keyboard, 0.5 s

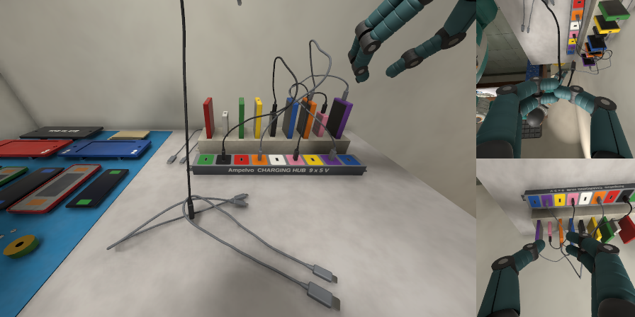R 210 16 275, 1 82 58, -100 0 1, 32, tips 0 -25 146, 12 24 147, -12 24 147. L -44 -135 241, 65 76 0, 10 -8 99, 0, tips 0 6 130, 12 -4 131, -12 -4 131. Base. Head 0 33. Camera 260, 0 54 84, 100 0 0

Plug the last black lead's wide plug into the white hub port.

R> x1 L> a10 f9 w38
